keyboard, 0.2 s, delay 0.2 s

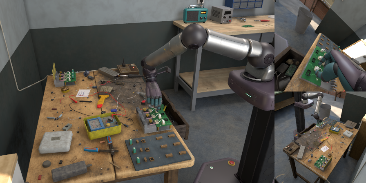R 95 654 1085, 2 100 -3, 20 -3 -98, 10, tips 15 29 124, 15 65 126, 7 43 74, -10 41 65, -21 39 59. Base. Camera 714, 0 46 89, 100 1 0

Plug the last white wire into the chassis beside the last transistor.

> a1 x1
